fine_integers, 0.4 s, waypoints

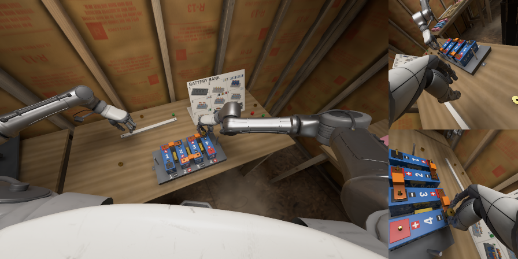R 550 -15 127, -1 -1 -100, 33 94 -1, 6, tips 17 39 133, 28 71 136, 4 53 129, -11 46 61. L 486 401 193, 0 0 -100, -3 100 0, 28, tips 15 -28 135, 26 -73 135, 6 -72 135, -11 -43 71. Base. Head 5 55. Camera 130 8 760, 57 5 -82, 9 -100 0
55024,-1475,12666,-5232,-30893,183,624,1682,3917,13252,2773,7063,13580,428,5259,12878,-1068,4594,6117,48628,40058,19268,474,-31376,32,2830,1483,-2820,13470,2555,-7312,13534,635,-7227,13480,-1071,-4343,7115,0,0,0,930,9614

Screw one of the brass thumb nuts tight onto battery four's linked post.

54737,-1247,12660,-17657,-26027,-61,11,1798,6006,12437,2357,5360,12998,646,6122,13372,-1069,4699,6004,48492,40038,19355,474,-31387,19,2877,1499,-2825,13417,2552,-7316,13535,633,-7233,13477,-1068,-4343,7082,3,12,5,949,9615
